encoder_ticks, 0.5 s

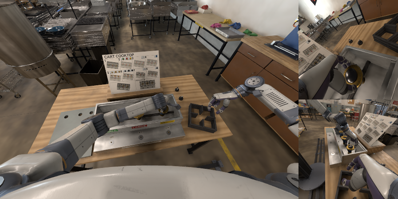R joints 37 66 -42 77 118 -88 -52, 441 -389 1012, -44 23 -87, 46 89 0, 17, tips 15 24 124, 15 70 125, 6 43 74, -10 40 66, -21 39 59. L joints 45 7 -71 88 16 -73 53, 529 -105 920, 1 -2 -100, -94 35 -2, 64, tips 15 -7 125, 24 -86 126, 6 -86 126, -10 -41 60, -22 -40 54. Torso joints 820. Base. Head 0 52. Camera 125 0 1525, 62 0 -79, 0 -100 0
2474,2803,1575,2925,3394,1046,1451,17,15,24,124,15,70,125,6,43,74,-10,40,66,-21,39,59,2562,2126,1238,3054,2224,1221,2655,64,15,-7,125,24,-86,126,6,-86,126,-10,-41,60,-22,-40,54,820,0,0,2048,2047,2639

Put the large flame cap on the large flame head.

2473,2803,1575,2925,3394,1046,1452,17,15,24,124,15,68,125,6,44,74,-10,41,66,-21,39,59,2568,2131,1244,3069,2235,1210,2647,76,15,-1,125,24,-92,126,6,-93,126,-10,-41,65,-22,-40,59,820,0,0,2048,2047,2639
